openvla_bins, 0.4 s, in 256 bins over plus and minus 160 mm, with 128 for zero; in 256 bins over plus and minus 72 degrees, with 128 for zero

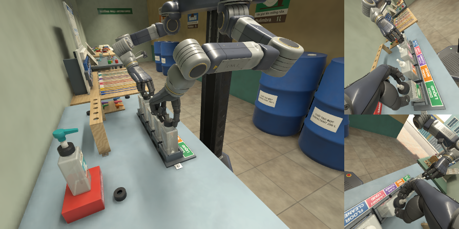R -122 -91 762, 4 88 47, 75 28 -60, 27, tips 14 25 124, 24 67 125, 6 68 125, -10 41 58, -21 40 53. L -11 20 540, 5 88 46, 67 31 -68, 41, tips 15 -19 124, 24 -75 126, 6 -74 125, -10 -40 66, -22 -39 60. Base. Camera 1222, -5 -88 -46

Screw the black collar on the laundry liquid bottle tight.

128 128 128 131 183 156 33 128 126 128 128 130 129 128 129 128 128 129 127 128 128 127 127 128 128 124 68 97 109 128 128 128 128 128 128 128 128 128 128 128 128 128 128 128 128 128 128
